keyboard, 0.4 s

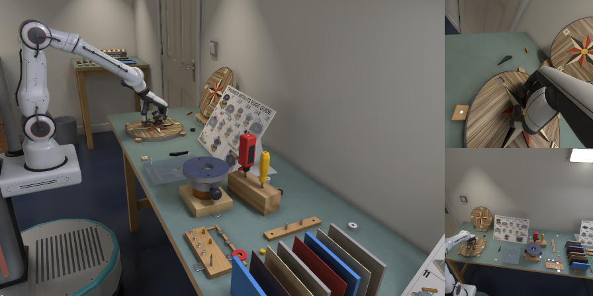R -338 593 1573, -7 100 -7, 68 10 73, 11, tips 24 44 155, 25 90 157, 9 62 105, -14 57 94, -31 56 84. Base. Camera 1434, 2 41 91, 100 -4 0

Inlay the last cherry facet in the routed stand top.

> d9 r13 w15 e4
